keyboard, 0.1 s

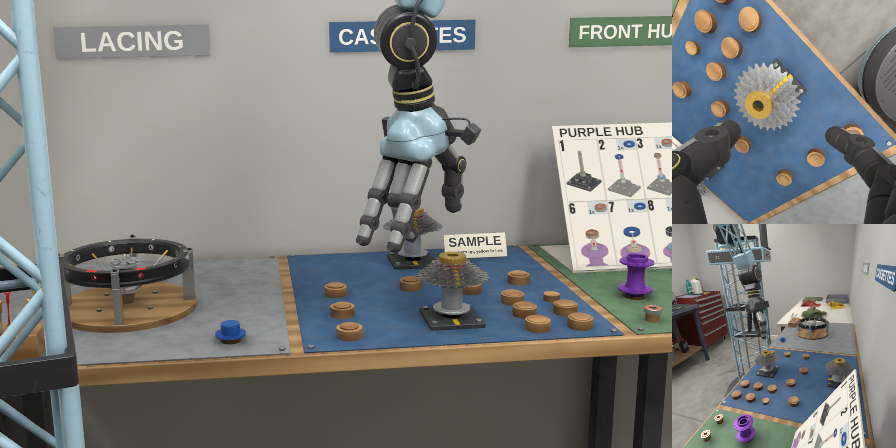R 142 299 1284, 16 97 17, -67 24 -70, 85, tips 0 -56 176, 30 125 157, 0 53 178, -30 123 158. Base. Camera 489, 0 24 97, 100 2 0

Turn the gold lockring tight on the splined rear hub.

> a3 r4 s3 q2 l1 ring 0 -1 1
